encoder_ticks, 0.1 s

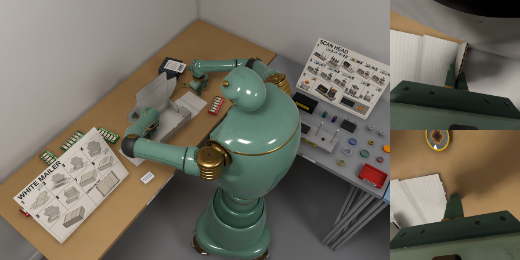R joints 60 42 -65 85 97 -107 74, 504 -278 872, -1 -3 -100, -2 -100 3, 0. L joints 91 25 -115 88 91 -67 89, 531 128 877, 24 -1 -97, -3 -100 0, 2. Torso joints 366. Base. Camera -291 766 2301, 37 -46 -81, -78 -62 0
2727,2522,1305,3016,3153,829,2887,0,3087,2331,738,3051,3078,1280,3060,2,366,0,0,2048

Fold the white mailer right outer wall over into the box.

2725,2523,1300,3032,3154,827,2913,0,3080,2329,738,3043,3080,1286,3049,0,365,0,0,2048
